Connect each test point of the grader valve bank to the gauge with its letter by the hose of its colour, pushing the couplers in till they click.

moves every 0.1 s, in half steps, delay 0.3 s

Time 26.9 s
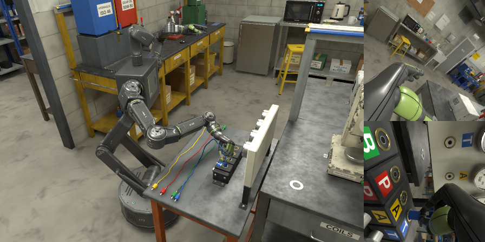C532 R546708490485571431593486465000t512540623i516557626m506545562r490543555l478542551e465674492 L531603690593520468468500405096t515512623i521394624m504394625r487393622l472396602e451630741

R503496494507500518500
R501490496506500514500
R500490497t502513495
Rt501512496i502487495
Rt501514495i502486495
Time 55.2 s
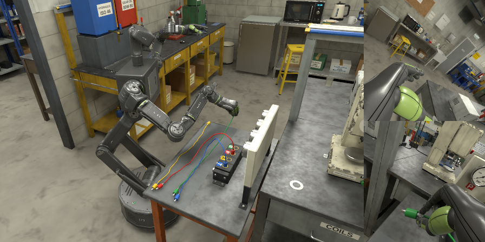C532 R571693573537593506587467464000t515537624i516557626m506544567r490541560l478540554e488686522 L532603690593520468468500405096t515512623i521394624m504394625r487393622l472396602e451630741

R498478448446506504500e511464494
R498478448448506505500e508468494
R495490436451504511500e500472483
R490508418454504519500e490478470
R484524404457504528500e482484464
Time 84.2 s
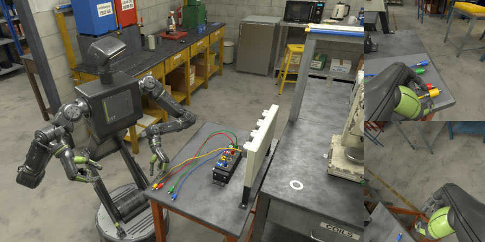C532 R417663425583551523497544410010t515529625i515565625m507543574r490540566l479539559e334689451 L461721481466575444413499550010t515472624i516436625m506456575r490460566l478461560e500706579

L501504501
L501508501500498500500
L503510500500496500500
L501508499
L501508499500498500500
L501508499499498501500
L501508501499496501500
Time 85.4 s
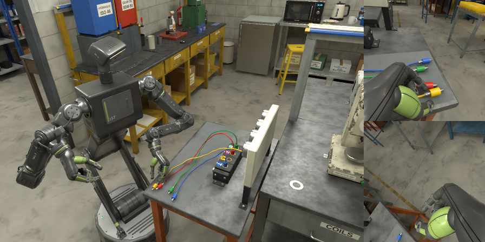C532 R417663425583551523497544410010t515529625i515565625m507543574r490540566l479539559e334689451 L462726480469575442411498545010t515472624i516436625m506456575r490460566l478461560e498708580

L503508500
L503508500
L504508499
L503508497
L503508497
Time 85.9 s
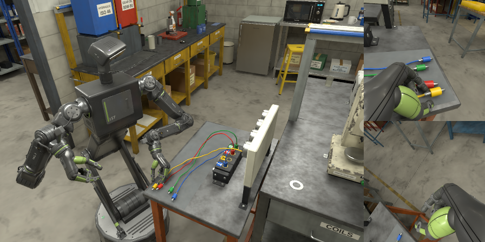C532 R417663425583551523497544410010t515529625i515565625m507543574r490540566l479539559e334689451 L463729479469575442411498545010t515472624i516436625m506456575r490460566l478461560e497709580

L501508499
L500498503
Li499498501
L500498503
hold
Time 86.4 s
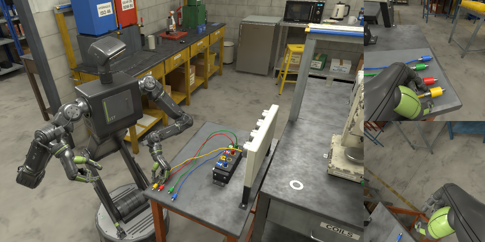C532 R417663425583551523497544410010t515529625i515565625m507543574r490540566l479539559e334689451 L463731478469575442411498545010t515472624i516437625m506456575r490460566l478461560e496710580

hold
Li499498500
Lt500497501i500504500
Lt500496501i500506500
Lt500495500i501506500
Lt500494500i501507500
Lt500494500i501506500
Lt500495500i501507500
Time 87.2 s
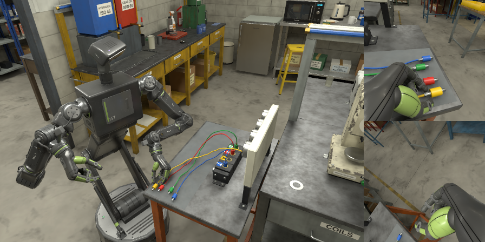C532 R417663425583551523497544410010t515529625i515565625m507543574r490540566l479539559e334689451 L464731478470575442411498545007t515469625i515439626m506456575r490460566l478461560e496710580

Lt500497499i501505499
Lt500493497i501509497m500500498r500500498l500500499
Lt500488496i501511496m500500497r500500497l501500497
Lt500491497i501505498m500500497r500500497
Lt500492498i501503499m500500497r500500497l501500497
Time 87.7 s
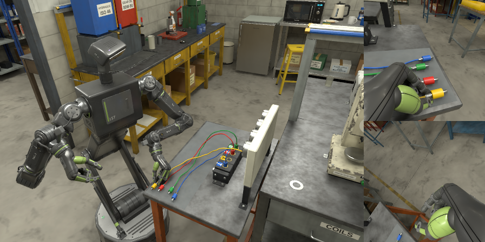C532 R417663425583551523497544410010t515529625i515565625m507543574r490540566l479539559e334689451 L463731478469575442411498545000t516465625i517445626m506456575r490460566l478461560e496710580

L499490504m500500497r500500497
L499478504t500492498m500500497l500500498
L501460501t501491497m500500497r500499498l500499498
L501452501
L500464503
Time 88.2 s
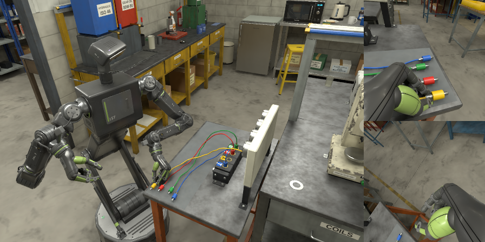C532 R417663425583551523497544410010t515529625i515565625m507543574r490540566l479539559e334689451 L463730478469576442411498545000t515467625i517448626m506456570r490460562l479461556e496710580

L500484503
hold
hold
L520476494504500490500e517482480
L539454485508502480500e529464461
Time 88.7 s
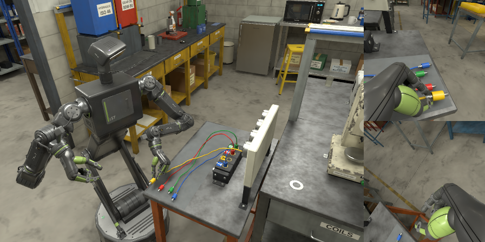C532 R417663425583551523497544410010t515529625i515565625m507543574r490540566l479539559e334689451 L463722478469576442411498545000t515467625i517448626m506456567r491459560l479460554e498708577

L562432476512502467500t502490498e536448448
L574420472515502462500t502491498i500502499e537436441
L581410470516502457500e539426443
L580412472518502456500e536422448
L580414474518502456500
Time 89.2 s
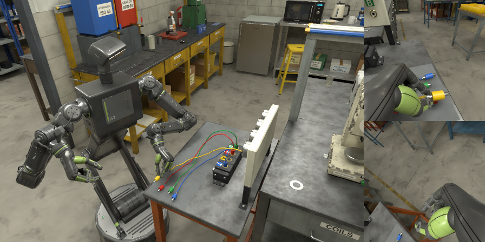C532 R417663425583551523497544410010t515529625i515565625m507543574r490540566l479539559e334689451 L471714475480582447411508546000t515467625i517448626m506456567r491459560l479460554e503702570

L582420482522502457500
L579432499529500461500t501488496i500503498r499499499
L575448517535500464500t501487496i500504498m500499498r499499498l500499499
L574458524536498465500t501489496i500503498l500499498
L575458525536498465500t501492498i500502499l500500499e518436501
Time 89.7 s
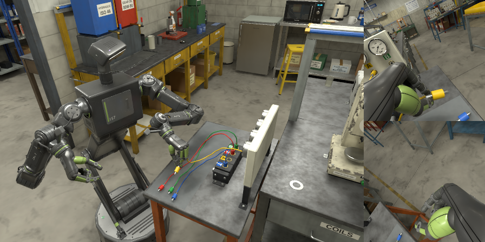C532 R417663425583551523497544410010t515529625i515565625m507543574r490540566l479539559e334689451 L495692468514592463421533551000t516467625i517448626m506456567r491459560l479460554e512681557

L574460527539498465500t501491498m500500501
L574462527539498465500r500500501l500500501
L576468531539498468500
L583474538539498471500t500490497
L590494554539500477500e519474543
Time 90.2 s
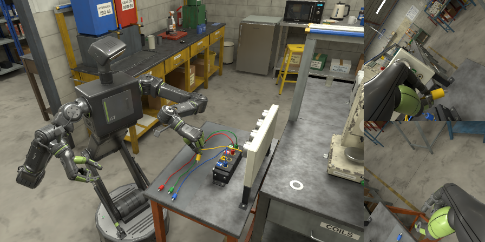C532 R417663425583551523497544410010t515529625i515565625m507543574r490540566l479539559e334689451 L516679475545589495432537563000t516467625i516448626m506455565r490458558l478459553e517664556

L593514568537502485500e522482560
L593530573535504489500e521494570
L586540569531504491500e515504565
L553564549523502497500
L522586526514500503500
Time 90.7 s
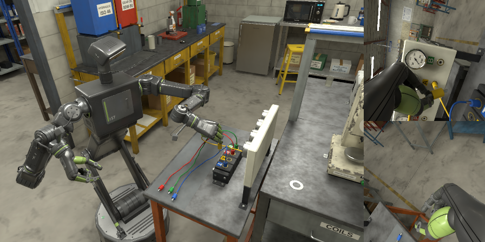C532 R417663425583551523498544410010t515529625i515565625m507543574r490540566l479539559e334689451 L540676488564573526439527575000t517466625i516447626m506455566r490458559l478459554e521655565

L502580510507500504500
L496560504501500504500
L496530501
Lt499491498i501507498l501501500
L499498501
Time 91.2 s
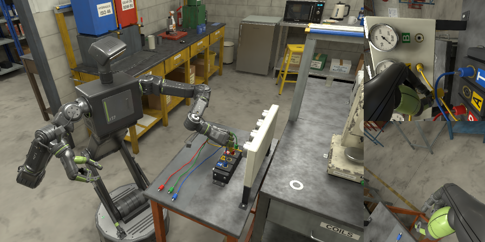C532 R417663426583551523497544410010t515529625i515565625m507543574r490540566l479539559e334689451 L553693499565566538441512580000t517466625i516447626m506455566r490458559l478459554e522661575

hold
hold
hold
hold
L500506500510500501500
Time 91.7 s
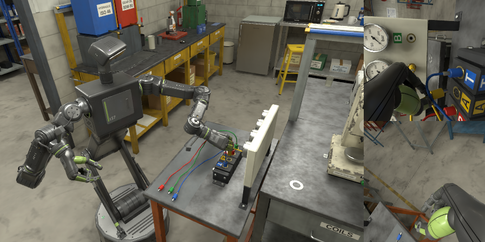C532 R417663426583551523497544410010t515529625i515565625m507543574r490540566l479539559e334689451 L552698499565566538441512580000t516466625i516447626m506455566r490458559l479460554e522663575

L500514500520500502500
L500516500524500501500
L501516499521500501500
L500516500513500501500
L499514501e498500493
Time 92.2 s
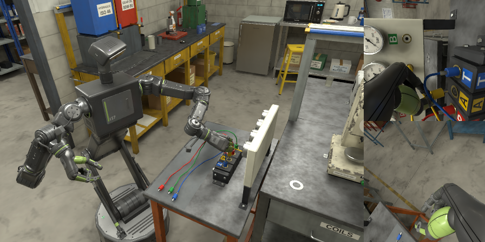C532 R417663426583551523497544410010t515529625i515565625m507543574r490540566l479539559e334689451 L552699499564564543441506580000t516466625i516447626m506455566r490458559l479460554e522663573

L499512504
L500508503
L500506503
hold
hold
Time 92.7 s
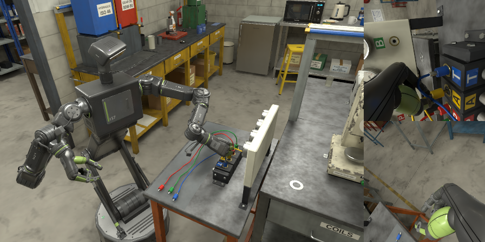C532 R417663426583551523497544410010t515529625i515565625m507543574r490540566l479539559e334689451 L552703499563560549441497581000t516466625i516447626m506455566r490458559l479460554e521663569

Lt500488497i501509497
Lt500487497i502510497m500500499r500499499l500499499
L499504504499500499500t500484495i502513495m500500498r500499498
L499512504496500496500t501482494i503515494r500499498l500499498
L497520506493500493500t502481494i503517494m500500498r500499498
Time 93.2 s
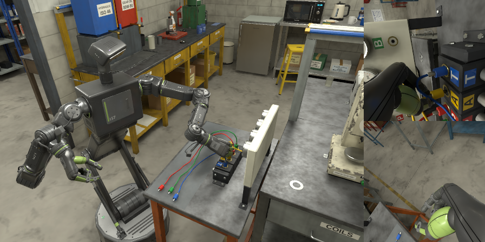C532 R417663426583551523497544410010t515529625i515565625m507543574r490540566l479539559e334689451 L552704499563560549441497581000t516466625i516447626m506455566r490458559l479460554e521663569

L499526507493500493500
L500532508493500496500
L502532510494500497500
L499536513496500496500
L496540516497500497500
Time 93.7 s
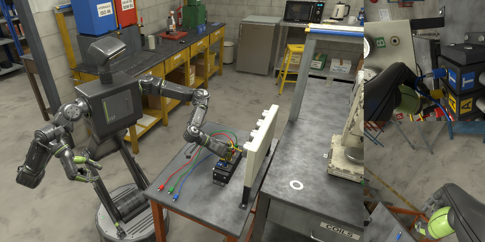C532 R417663426583551523497544410010t515529625i515565625m507543574r490540566l479539559e334689451 L552706499566559546441504580000t513463625i517446626m506455564r490457556l478459551e521665570

L497540517500500500500
L499538516503500503500
hold
hold
hold
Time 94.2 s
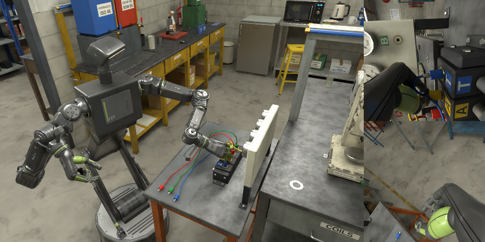C532 R417663426583551523498544410010t515529625i515565625m507543574r490540566l479539559e334689451 L552707499570559541442514580000t510461624i516444627m506455563r490457556l478459551e521668572

hold
hold
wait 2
L500536517
L499538521
hold
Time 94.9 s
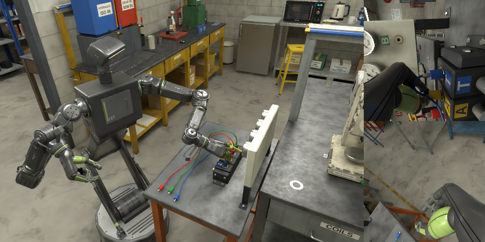C532 R417663426583551523498544410010t515529625i515565625m507543574r490540566l479539559e334689451 L552707499570559540442515580000t510460624i516443627m506455563r490457556l478459551e521668572

hold
hold
hold
L504520507513500510500
L507510501520500514500
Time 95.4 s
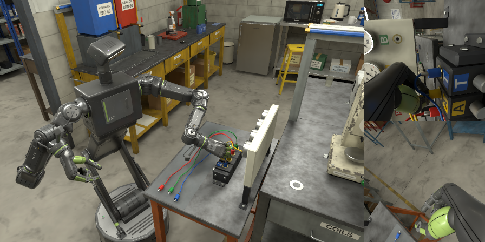C532 R417663426583551523498544410010t515529625i515565625m507543574r490540566l479539559e334689451 L551708500570559540442515580000t511460624i516443627m506455563r490457556l478459551e521668573

L508502497519500512500
L506496497514500508500
L501496499509500505500
hold
hold
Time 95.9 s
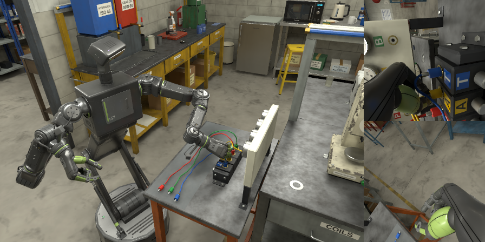C532 R417663426583551523498544410010t515529625i515565625m507543574r490540566l479539559e334689451 L552707499566560545441504581000t514463625i517446626m506455563r490457556l478459551e521666571

L501498501501500499500
L500496500
L496484499t501488496i501511496m500500502r500501501l500501501e501486493
L489466492t500498498i499499499m500500506r500502505l501501504
L471432478t499506499i498490499m500499508r500501506l500501505
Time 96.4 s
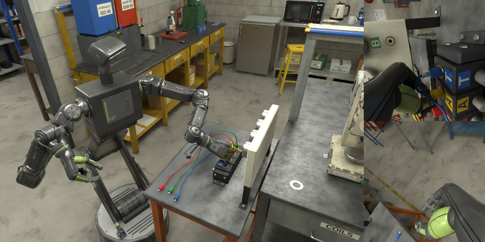C532 R417663426583551523497544410010t515529625i515565625m507543574r490540566l479539559e334689451 L552707499564560547441500581000t515465625i517447626m506455563r490457556l478459551e521666570

L453410471499498501500t499509500i498486500m500500506r500501504l500501504
L436422469490496510500m500501504r500500502
L427450472481494517500t500503500m500501503r500500502l500500502
L428482483472492526500r500500502l501500502e494502483
L429504490467490532500r500500502
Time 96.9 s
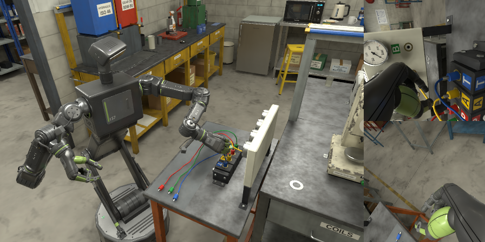C532 R417663426583551523497544410010t515529625i515565625m507543574r490540566l479539559e334689451 L545692494563562547440500580008t515470624i516438625m506455572r490459562l478460557e520660565

L431514494465490533500r500500502
L431516494465490533500r500501501l500501501
L431516494464490535500r500501501
L432516493464490535500
L432518496464488535500
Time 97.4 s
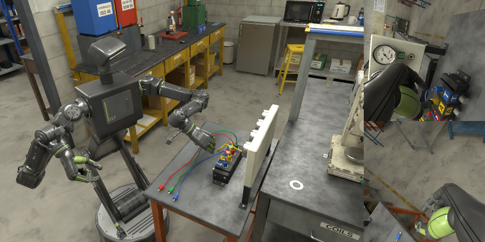C532 R417663426583551523497544410010t515529625i515565625m507543574r490540566l479539559e334689451 L524692488541586529434506575010t515471624i515436625m506456574r490459565l479460559e519662561

L432518496465488533500e493542516
L432524496465490533500e490544519
L431530494462490533500e486552523
L432544496462490533500
L432556496465490533500
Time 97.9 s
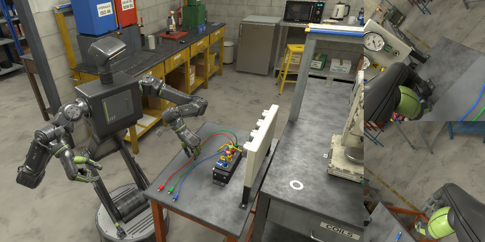C532 R417663425583551523497544410010t515529625i515565625m507543574r490540566l479539559e334689451 L504697484510599500424508565010t515471624i515436625m506456574r490460566l478461560e517673564

L432562496465490533500
L431564494462490533500
L435560496465490530500
L439554497469492529500
L450544497475494523500e467546535
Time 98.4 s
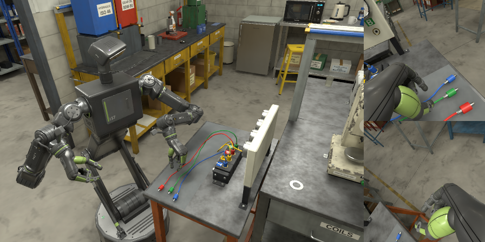C532 R417663425583551523497544410010t515529625i515565625m507543574r490540566l479539559e334689451 L484711481482592466417504555010t515471624i515436625m506456574r490460566l478461560e511691572

L465532499482496516500
L483516500490498510500
L496504501
hold
hold
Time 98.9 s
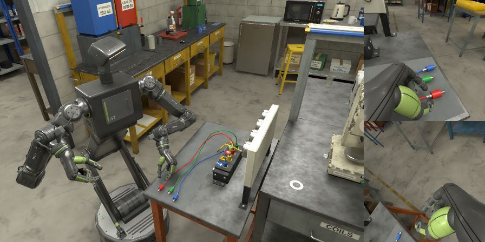C532 R417663425583551523497544410010t515529625i515565625m507543574r490540566l479539559e334689451 L470723479466576445413498550010t515471624i515436625m506456574r490460566l478461560e501706582

hold
L501508499499498499500
L506520494499496499500
L507526490
L507528490
L505522491499500499500
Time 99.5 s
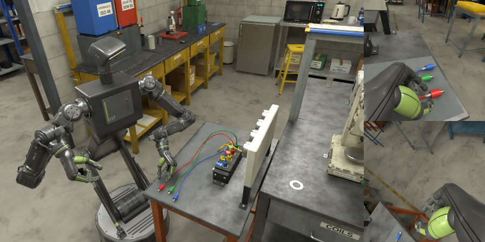C532 R417663425583551523497544410010t515529625i515565625m507543574r490540566l479539559e334689451 L471725478467576444413498549010t515471624i515436625m506456574r490460566l478461560e500707583

L504512496
L503504500
hold
hold
hold
